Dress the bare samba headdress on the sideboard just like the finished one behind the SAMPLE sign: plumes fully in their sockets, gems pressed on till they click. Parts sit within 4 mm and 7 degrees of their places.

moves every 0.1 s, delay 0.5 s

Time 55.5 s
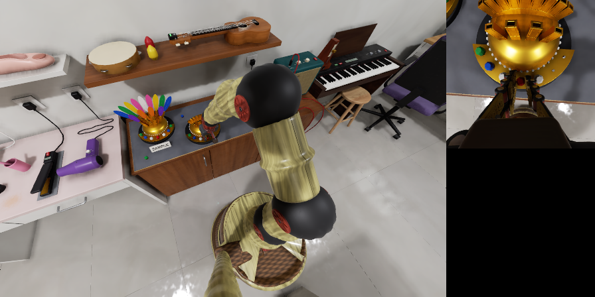C559 R473683383483594531587500548018e519541300

hold
hold
hold
R501491499
R501483500500500500510
R498474503500498500500
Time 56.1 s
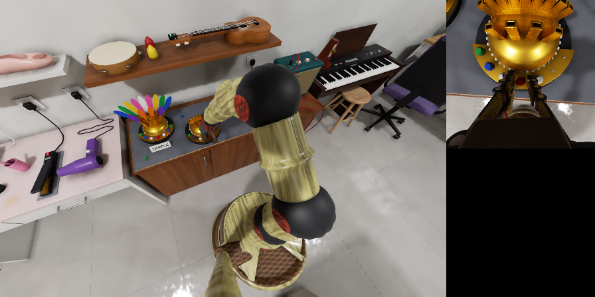C559 R473683383483594531587500548024e518541301

R494468508500496500500
R487464517500491499500
R479464524499487499500
R472470531499484499500
R468478534499483499500
R465489535500482500500
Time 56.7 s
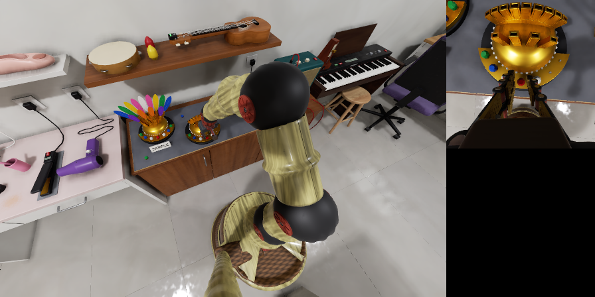C559 R472676384482594531586500550024e520539298

R463498535500482501500
R464508534500482501500
R465515533501483502500
R469524530502483503500
R472529529502483503500
